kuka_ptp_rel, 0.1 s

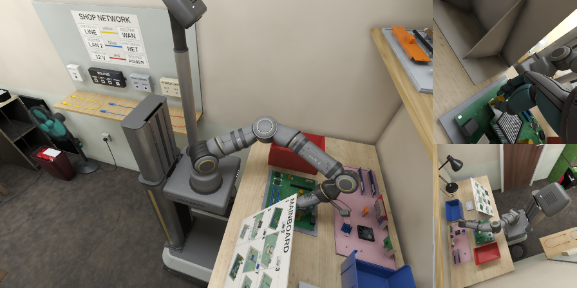R joints -34 64 -68 72 31 106 134, 458 -60 72, 0 0 -100, -97 -26 0, 10, tips 13 27 105, 21 49 106, 6 51 106. Torso joints 533. Base. Camera 313 -545 839, -25 68 -69, 95 32 -3

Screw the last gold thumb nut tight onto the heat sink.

GRIP(12.3)
SET_middle({middle_x 0.1, middle_y 1.4, middle_z -0.6})
